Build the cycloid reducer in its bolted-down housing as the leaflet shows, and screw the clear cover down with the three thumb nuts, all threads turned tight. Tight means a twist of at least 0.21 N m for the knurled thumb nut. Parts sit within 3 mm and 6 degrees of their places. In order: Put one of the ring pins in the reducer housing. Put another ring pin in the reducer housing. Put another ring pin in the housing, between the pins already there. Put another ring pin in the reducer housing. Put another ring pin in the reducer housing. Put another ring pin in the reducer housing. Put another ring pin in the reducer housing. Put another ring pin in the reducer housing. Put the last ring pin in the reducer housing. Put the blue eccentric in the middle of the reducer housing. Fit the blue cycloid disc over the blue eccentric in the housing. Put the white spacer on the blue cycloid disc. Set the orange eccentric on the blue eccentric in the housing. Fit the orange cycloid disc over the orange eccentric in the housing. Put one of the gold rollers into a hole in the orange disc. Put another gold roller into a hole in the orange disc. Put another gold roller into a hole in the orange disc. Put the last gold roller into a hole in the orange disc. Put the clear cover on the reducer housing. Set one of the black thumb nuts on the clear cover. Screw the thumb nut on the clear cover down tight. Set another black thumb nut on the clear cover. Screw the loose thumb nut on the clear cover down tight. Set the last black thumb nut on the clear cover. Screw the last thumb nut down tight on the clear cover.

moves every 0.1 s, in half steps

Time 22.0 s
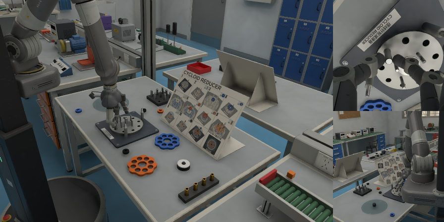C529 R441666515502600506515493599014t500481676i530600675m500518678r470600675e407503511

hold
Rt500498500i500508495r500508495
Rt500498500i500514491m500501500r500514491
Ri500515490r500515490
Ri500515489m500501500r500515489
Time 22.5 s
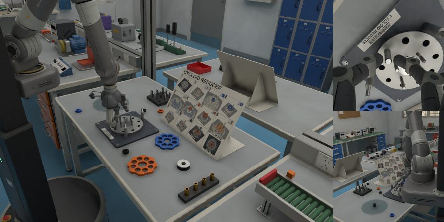C529 R441666515502600506515493599019t500478676i530611667m500520678r470611667e407503511

Rt500499500i500512491m500501500r500512491
Ri500509493r500509493
Ri500505496r500505496
R500492500
R500478500
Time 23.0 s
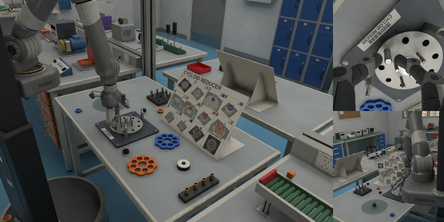C529 R441665515502600506515493599020t500477676i530624657m500521678r470624657e406503512

R500458500
R500446503t500498500m500502500
R502448506
R506458513
R516474533
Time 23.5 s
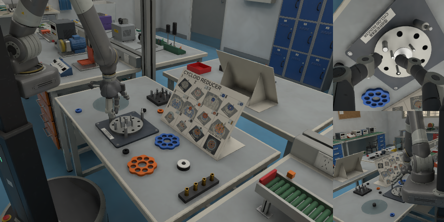C529 R441653516502600506515493599023t500476676i530624657m500522678r470624657e396495515

R525490556
R534498584
R543500604500502500500
R549500615
R548500618500502500500
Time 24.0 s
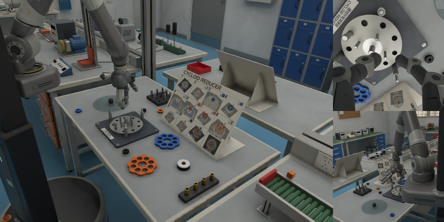C529 R451651540502600506516494599024t500475676i530624657m500522678r470624657e400497528

R549500619
R549500619500502500500
R549500619e521530571
R549500619500502500500
R549500619
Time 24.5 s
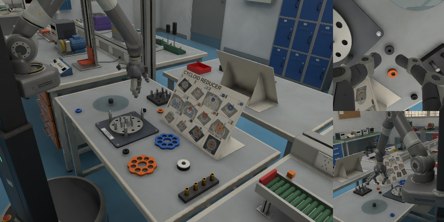C529 R464651573501600505518495598024t500475676i530624657m500522678r470624657e406505548

R549500619
R548500618502500499500
R548500613502502499500
R543500599
R535506581
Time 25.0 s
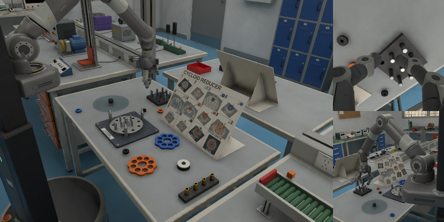C529 R477651604501600505519495598024t500475676i530624657m500522678r470624657e411518564

R522518553502500499500
R513530530
R506532513
R501524502
R499512498
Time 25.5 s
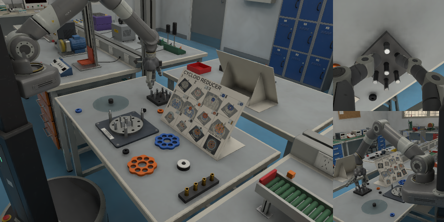C529 R481658613501600505520495598024t500475676i530624657m500523678r470624657e415526569

hold
R500500500500500500500
hold
hold
R498504501
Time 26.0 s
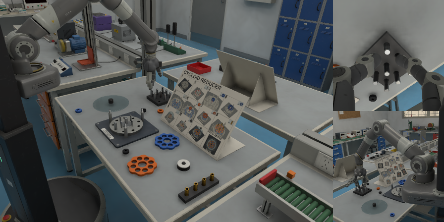C529 R480659612501600505520495598024t500475676i530624657m500523678r470624657e415526569

R498510501
R498520501
R500526500
R500530500
R500528500
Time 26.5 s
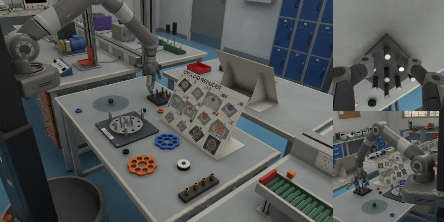C529 R480664613501600505520495598024t500475676i530624657m500523678r470624657e417529570

R500522500
R500512500
R500506500
hold
hold
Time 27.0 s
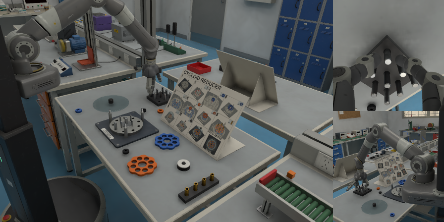C529 R480668613501600505520495598024t500475676i530624657m500523678r470624657e418531571

Rt500504500m500496500
Rm500495500
Rt500504500m500495500
Rt500504500m500495500
Rt500504500m500495500
Rt500504500m500495500
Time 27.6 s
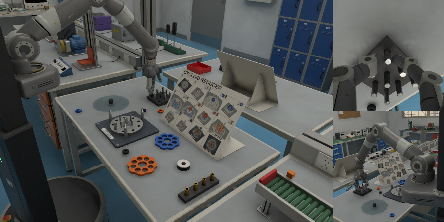C529 R480668613501600505520495598012t500481676i530624657m500516678r470624657e418531571

Rt500501500m500499500
Rt500504499i500499501m500493497r500499501
Rt500508497i500495504m500486494r500495504
Rt500511495i500491507m500482492r500491507
Ri500492507m500484493r500492507
Rt500511496i500492506m500483493r500492506
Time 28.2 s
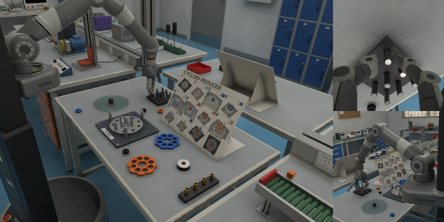C529 R480668613501600505520495598008t500482675i530617664m500514678r470617664e418531571

Ri500492506r500492506
Ri500492505r500492505
Ri500492505r500492505
R500496500i500493504r500493504
R500488500i500493504r500493504
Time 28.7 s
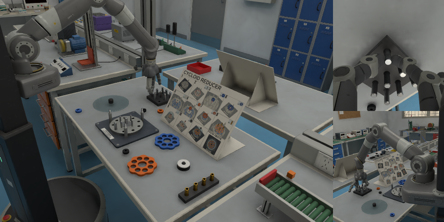C529 R480668613501600505520495598008t500482675i530605671m500514678r470605671e418531571

R500476500
R500454500i500495503r500495503
R499432498
R497420495
R492420489
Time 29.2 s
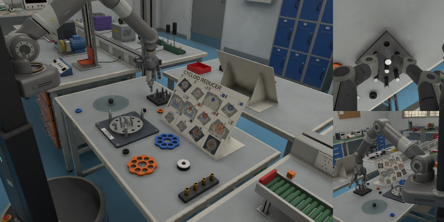C529 R480653612502600505520494598008t500482675i530599675m500514678r470599675e413522568

R484434470498502501500
R470454447500504503500
R455476419501504502500
R445490397500504500500
R438498387498506501500
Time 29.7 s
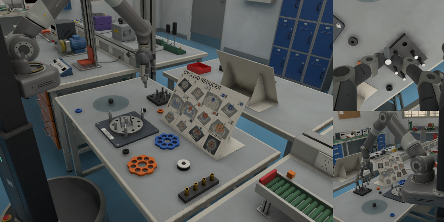C529 R471643595502600506522494597008t500482675i530599675m500514678r470599675e404507557

R434498385498506501500
R435500382498506501500
R435500382500506503500
R435500382500506503500
R435500382498506501500
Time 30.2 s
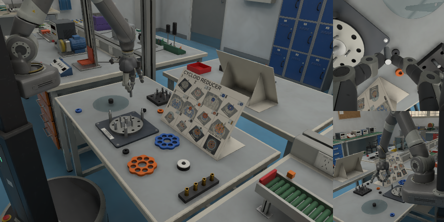C529 R453643562502600506528494596008t500482675i530598675m500514678r470598675e394495540

R438500387498504501500
R443500398498504501500
R457504421498504501500
R468510444
R484528470498502501500
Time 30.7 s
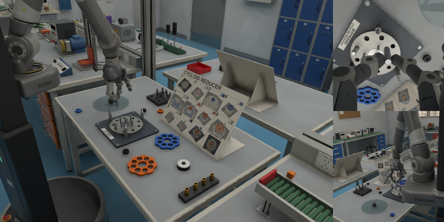C529 R439644538502600506531494595008t500482675i530598675m500514678r470598675e387490529

R495546489
R499560498
R500564500
R500550500
R500530500
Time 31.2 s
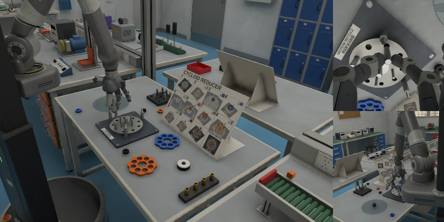C529 R439658536501600505532495595008t500482675i530598675m500514678r470598675e401498529

R500512500
hold
hold
hold
R500500500
R498502501502500499500
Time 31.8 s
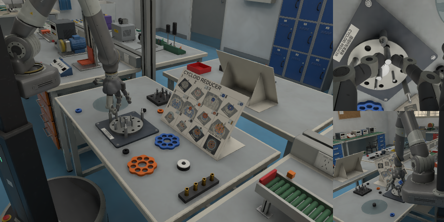C529 R439660536502600505532495595008t500482675i530598675m500514678r470598675e402499529

R498506501
R499508498
R500508500
R500508500
R500510500
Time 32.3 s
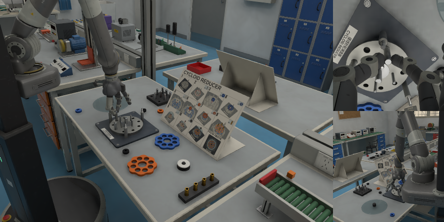C529 R438662536502600506532494595008t500482675i530598675m500514678r470598675e404500528

R500510500
R500508500
R500508500
R500508500
R500508500t500508497m500487495
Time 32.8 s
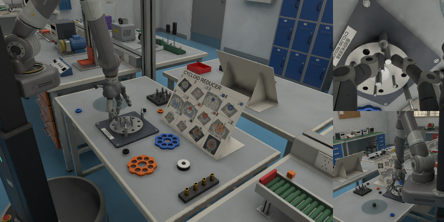C529 R438665536502600506532494595008t500482675i530598675m500514678r470598675e407502528

R500506500t500503499m500496498
Rt500499500m500501500
Rt500498500m500502500
Rt500496500m500502500
Rt500496500m500503500
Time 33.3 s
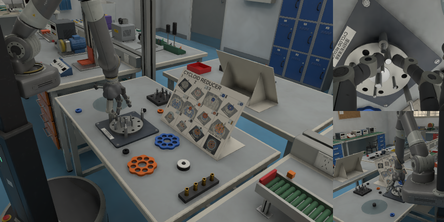C529 R438666536502600506532494595013t500480676i530598675m500517678r470598675e407502528

hold
Rt500499500i500510494m500503500r500510494
Ri500515491r500515491
Ri500515490m500502500r500515490
Rt500499500i500514490r500514490
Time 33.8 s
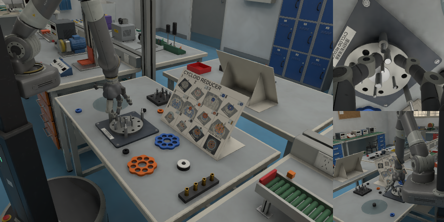C529 R438666536502600506532494595020t500477676i530611668m500520678r470611668e407502528

Ri500512491r500512491
Ri500509492r500509492
Ri500505495r500505495
Ri500503497r500503497
R500498500
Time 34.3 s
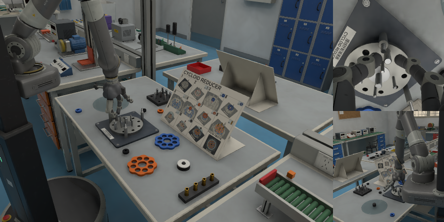C529 R438666536502600506532494595021t500477676i530620661m500521678r470620661e407502528

R500490500
R498476501
R498458501i500505496r500505496
R500444500t500499500m500502500e446464511
R503446505500506500500i500503497r500503497
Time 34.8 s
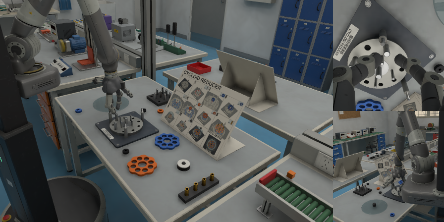C529 R438657536503600506532494595022t500476676i530624658m500521678r470624658e399497529

R511460516500514500500
R528478537500528500500t500499500
R543492558501544502500
R554500577500558503500
R561502587498568501500
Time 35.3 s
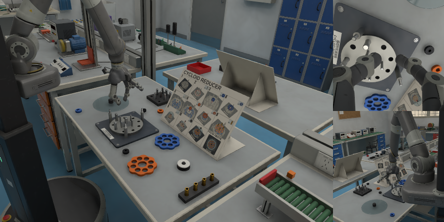C529 R447651548504600505561494579024t500475676i530625657m500523678r470625657e396496540

R568500597500574500500
R573500600500580500500
R575500604500582500500
R577500610500584500500
R579500609500586500500
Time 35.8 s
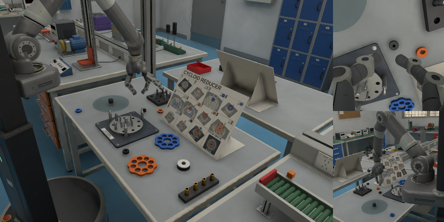C529 R467651576504600501599496514024t500475676i530625657m500523678r470625657e399508567

R579500609500586497500
R572500599500578497500
R561502587502566499500
R546514563502548499500
R529528538500530497500
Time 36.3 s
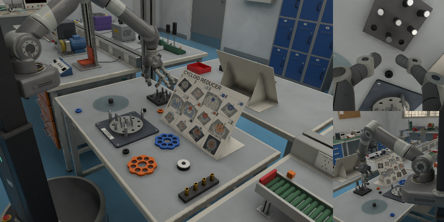C529 R484652602503600497586496449024t500475676i530625657m500523678r470625657e401529588

R515534519500516497500
R505528507502506499500
R500518497
hold
hold
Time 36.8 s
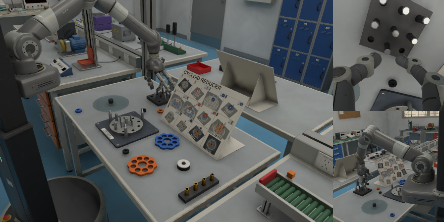C529 R486659604504600497582495442024t500475676i530625657m500523678r470625657e403534590

R500500500
R500504500
R503510500
R503520500e503516508
R502528499
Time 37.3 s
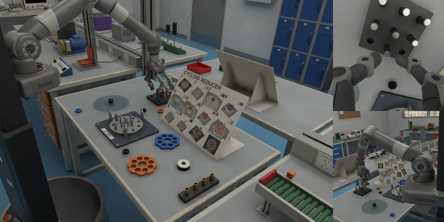C529 R487661604504600497582495443024t500475676i530625657m500523678r470625657e404536591

R500530500
R500528500
R500522500
R500512500
R500504500
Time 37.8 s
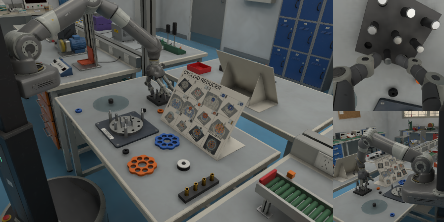C529 R487667604504600497582495443024t500475676i530625657m500523678r470625657e405540592

R499502498
Rt500504500m500495500
Rt500505500m500494500
Rt500505500m500494500
Rt500505500m500494500
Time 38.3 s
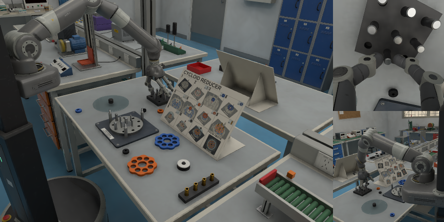C529 R487668604504600497582495443015t500479676i530625657m500518678r470625657e405540592

Rt500505500m500494500
Rt500505500m500494500
Rt500502499i500499501m500495498r500499501
Rt500506497i500494505m500488494r500494505
Rt500510495i500493506m500482491r500493506
